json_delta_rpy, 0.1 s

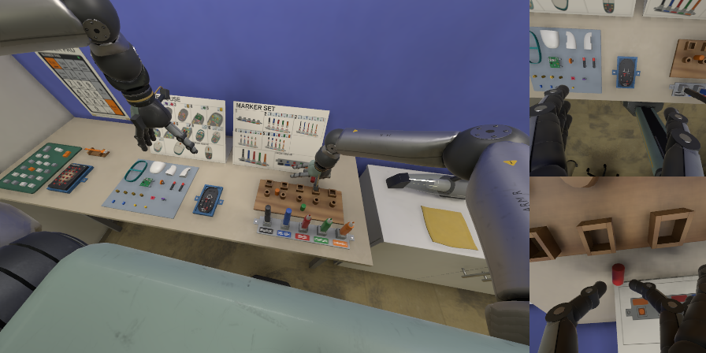R 645 -110 43, 34 -1 -94, 2 100 -1, 30, tips 0 -25 145, 23 102 129, 0 23 147, -23 98 133. L 447 378 329, 0 0 -100, 0 -100 0, 126, tips 0 76 145, 23 -74 147, 0 -74 147, -23 -74 147. Base. Camera 127 17 708, 57 12 -81, 21 -98 0

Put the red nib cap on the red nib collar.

{"right": {"position": {"x": -0.7, "y": -0.2, "z": 1.7}, "rotation": {"roll": 0.1, "pitch": -1.9, "yaw": -1.6}}}
